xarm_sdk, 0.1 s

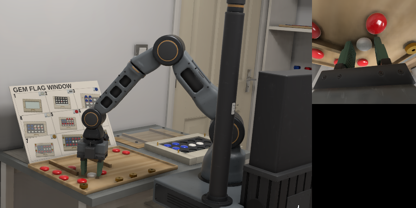R 401 279 24, 0 0 -100, -75 -66 0, 43. Base. Camera -876 1196 561, 72 -67 -18, -67 -74 7
arm.set_servo_cartesian([400.9, 278.5, 24.3, 179.9, 0.0, -48.8])
arm.set_gripper_position(385)
base.move(0.0, 0.0, 0.0)

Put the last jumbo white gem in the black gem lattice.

arm.set_servo_cartesian([400.6, 278.5, 19.8, 180.0, -0.1, -48.8])
base.move(-0.1, 0.0, 0.0)
